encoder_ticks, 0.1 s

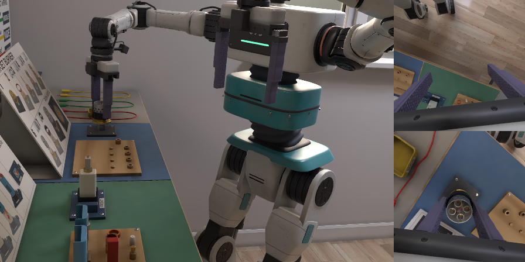R joints 93 73 -97 110 -91 86 -140, 411 -369 918, 0 0 -100, 5 100 0, 58. L joints 117 45 -92 97 112 -104 55, 439 220 1125, 0 0 -100, 0 100 0, 128. Torso joints 371. Base. Camera 1123 788 1323, -67 -68 -32, -73 68 8
3103,2880,949,3300,1015,3025,453,58,3383,2560,1000,3156,3320,861,2673,128,371,0,0,2048

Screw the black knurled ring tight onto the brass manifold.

3095,2880,955,3302,1012,3025,756,48,3383,2560,999,3157,3320,862,2673,128,372,0,0,2048
